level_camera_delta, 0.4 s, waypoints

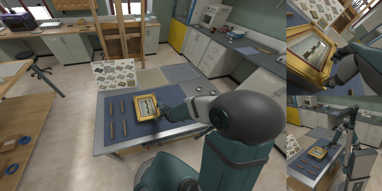R 127 667 393, -2 98 19, -15 -19 97, 57, tips 11 3 124, 24 74 125, 6 74 125. Base. Head 36 51. Camera 777, 0 78 63, 100 0 0

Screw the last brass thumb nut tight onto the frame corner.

R519507505503503502475t514526499i500500500m500500500 B500500500 E501500
